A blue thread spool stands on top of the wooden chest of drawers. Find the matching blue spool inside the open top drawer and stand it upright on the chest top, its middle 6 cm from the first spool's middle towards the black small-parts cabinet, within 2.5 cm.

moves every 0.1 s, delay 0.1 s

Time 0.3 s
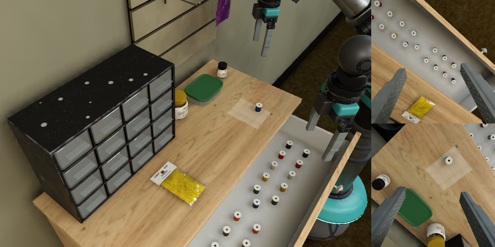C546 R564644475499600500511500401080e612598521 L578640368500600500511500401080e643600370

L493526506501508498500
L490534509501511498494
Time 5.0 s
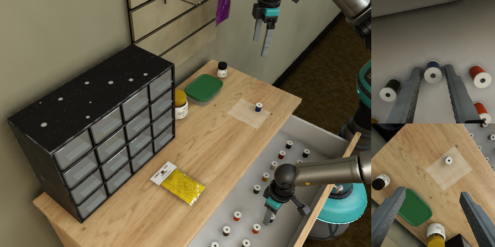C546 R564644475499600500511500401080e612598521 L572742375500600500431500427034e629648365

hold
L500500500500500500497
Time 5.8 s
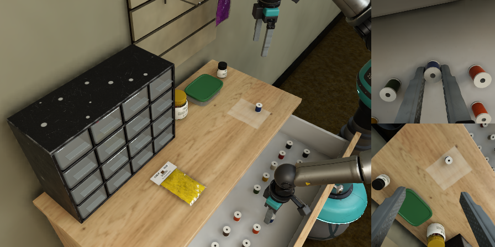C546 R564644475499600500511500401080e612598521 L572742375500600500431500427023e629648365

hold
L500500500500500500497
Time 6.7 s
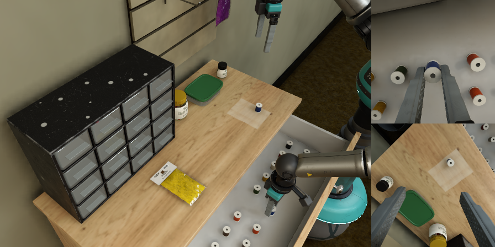C546 R567641478499600500511500401080e614596524 L572732379500600500431500427022e631643364

R510487514 L494457530500500499497e494478507
R508491510 L494459531500501499497e493481509
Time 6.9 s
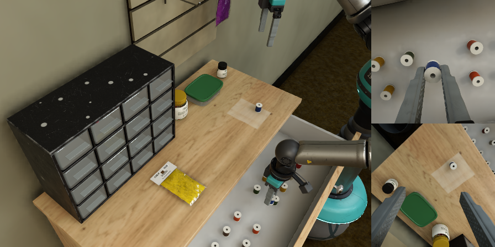C546 R570638482499600500511500401080e616595528 L570722384499600500431499427022e630637364

R505495506 L493461534500501500497e491480512
L493464537500500500497
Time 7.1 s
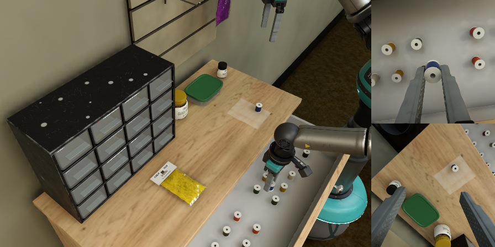C546 R571636484499600500511500401080e618594530 L570716389500600500431500428022e628633366

L492466539501500500497
L492470541501500499497
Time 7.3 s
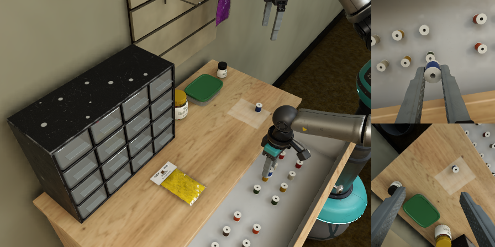C546 R572635485499600500511500401080e618594530 L568705399500600499431499428022e626629369

L492474544500500499497
L491479547500500500497e482487530
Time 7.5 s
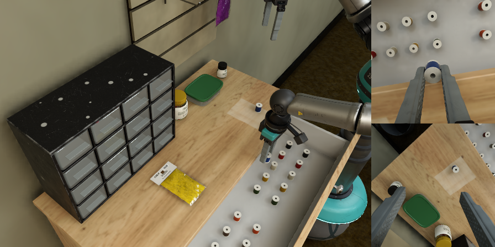C546 R572635485499600500511500401080e618594530 L566699407500600500431500428022e623626374

L490484549500500500497
L490489549500500500497
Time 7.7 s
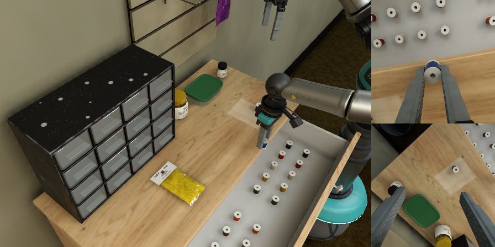C546 R572635485499600500511500401080e618594530 L565694418500600500430500428022e619623380

L490494551501500500497
L489497551501500500497e484500541
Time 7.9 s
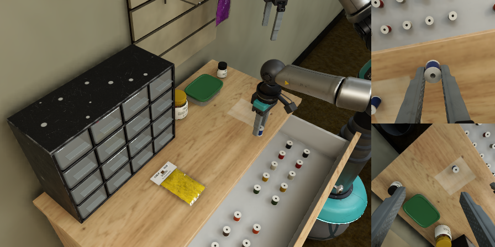C546 R572635485499600500511500401080e618594530 L563691428500600500431500428022e615622388

L490500549500499500497
L491503545500499501497
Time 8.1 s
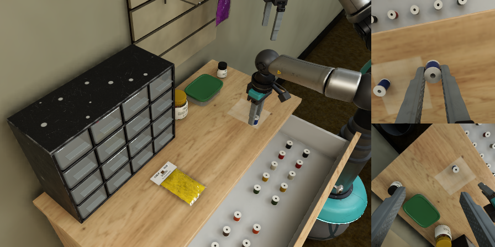C546 R572635485499600500511500401080e618594530 L561691436500600500431500428022e612623397

L493505536500500501497
L494505527500500500497
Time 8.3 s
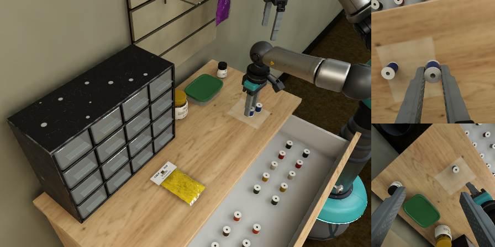C546 R572635485499600500511500401080e618594530 L559691449500600500431500427022e609624406

L497504517501500500497
L499503507501500500497
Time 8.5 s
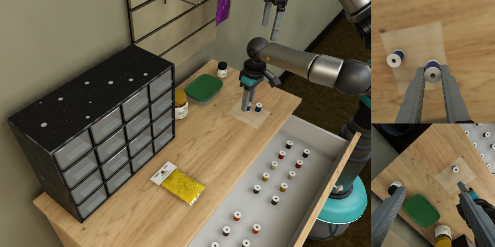C546 R572635485499600500511500401080e618594530 L557692455500600499431500427022e608626412

L499501500500500501497
L500500499500500501497
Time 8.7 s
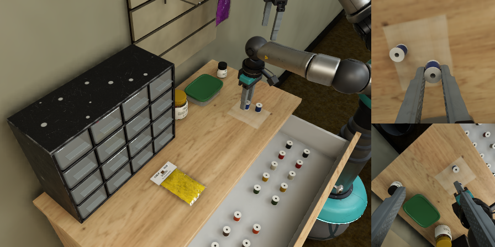C546 R572635485499600500511500401080e618594530 L557693457500600500431500428022e608626413

L500499500500500500497
L500499500500500500497
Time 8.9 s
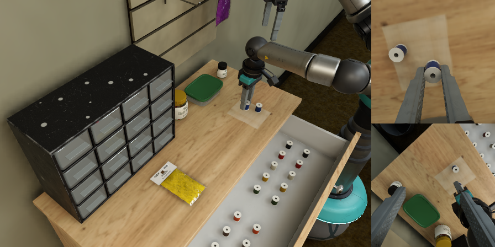C546 R572635485499600500511500401080e618594530 L557693457500600500431500428022e608626413

L500500500500500500497
L500506499500500500497
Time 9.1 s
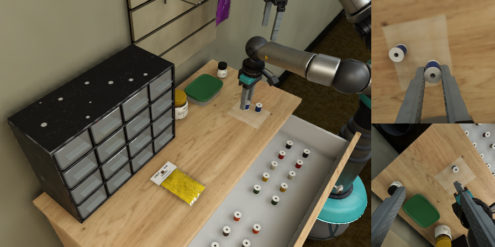C546 R572635485499600500511500401080e618594530 L557693457500600500431500427022e608626413

L499515499500500500497
L499520499500500500497
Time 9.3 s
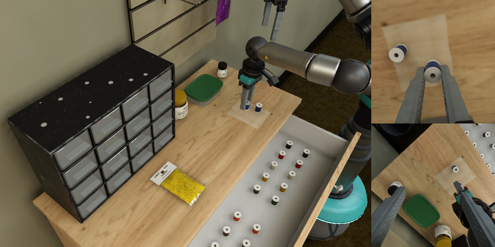C546 R572635485499600500511500401080e618594530 L557693457500600500431500427022e608627413

L500517499500500500497
L501512500500500500497e499503501
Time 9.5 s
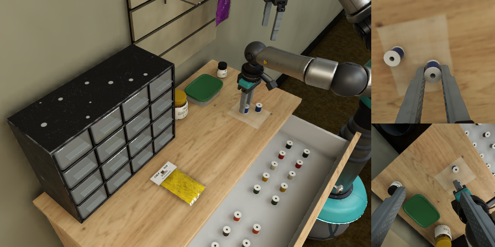C546 R572635485499600500511500401080e618594530 L557698457500600500431500428022e607629413

L500507500500500500497
L500503500500500500497
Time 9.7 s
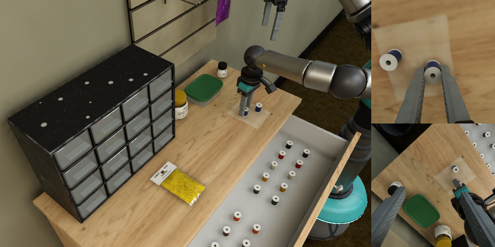C546 R572635485499600500511500401080e618594530 L557701457500600500431500427022e607630413

R500500500 L500502500500500500497
L500501500500500500497
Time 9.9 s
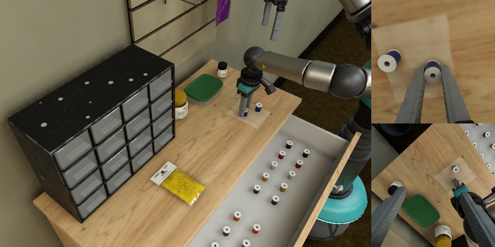C546 R572635485499600500511500401080e618594530 L557701457500600500431500428022e607630413

hold
hold
hold
L500502500500500500518
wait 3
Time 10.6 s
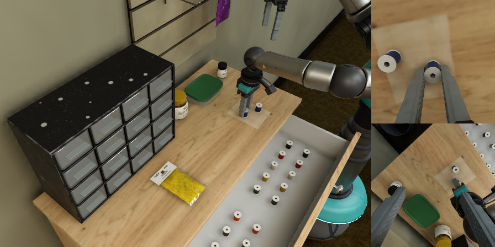C546 R572635485499600500511500401080e618594530 L557701457500600500431500427022e607630413

hold
hold
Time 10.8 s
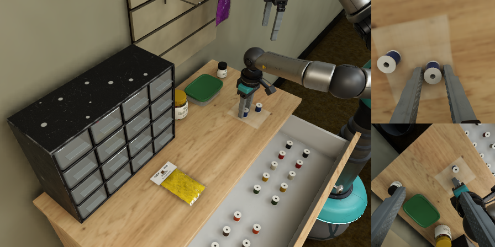C546 R572635485499600500511500401080e618594530 L557702457500600500431500427034e607630413

hold
hold
L500498500
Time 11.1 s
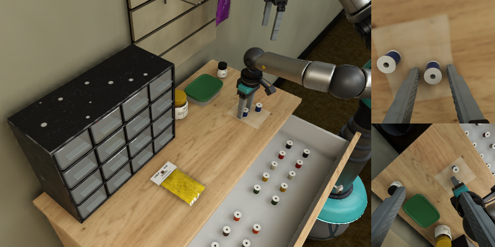C546 R572635485499600500511500401080e618594530 L557702457500600500431500428040e607631413

L500488500
L499476500
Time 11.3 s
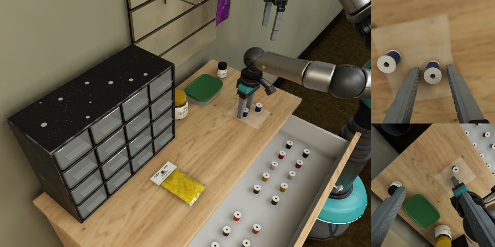C546 R572635485499600500511500401080e618594530 L557701457500600500431500428040e607630413

L499465500
L500459500
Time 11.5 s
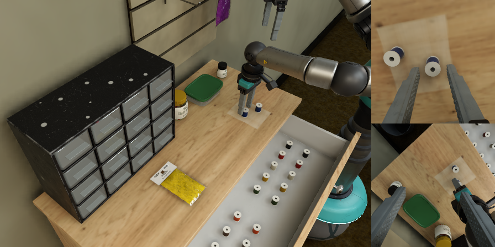C546 R572635485499600500511500401080e618594530 L557695457500600500431500427040e607628413

L500461500e505480503
L500468500e504483505
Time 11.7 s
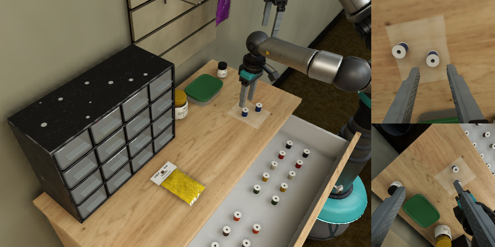C546 R572635485499600500511500401080e618594530 L557688457500600500431500427040e608624413

L500482500
hold
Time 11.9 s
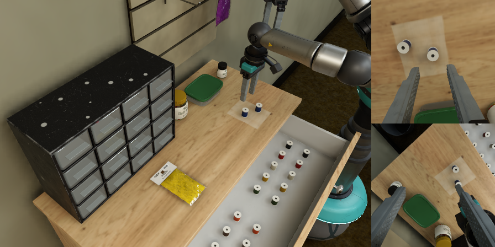C546 R572635485499600500511500401080e618594530 L557680457500600500431500427040e609620414

hold
hold
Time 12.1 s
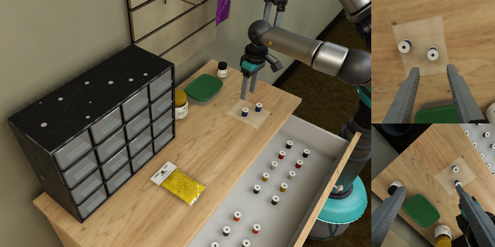C546 R572635485499600500511500401080e618594530 L557679457500600500431500427040e609620414

hold
hold
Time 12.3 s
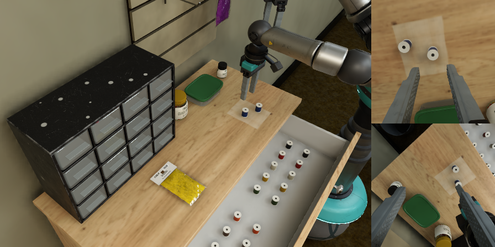C546 R572635485499600500511500401080e618594530 L557679457500600500431500427040e609620414

hold
hold
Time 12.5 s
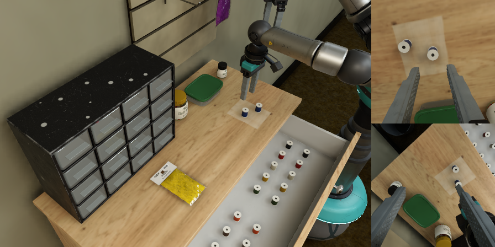C546 R572635485499600500511500401080e618594530 L557680457500600500431500427040e609620414

hold
hold
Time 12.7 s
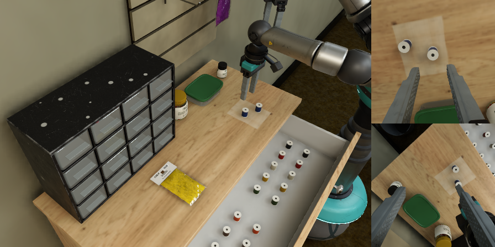C546 R572635485499600500511500401080e618594530 L557680457500600500431500427040e609620414

done
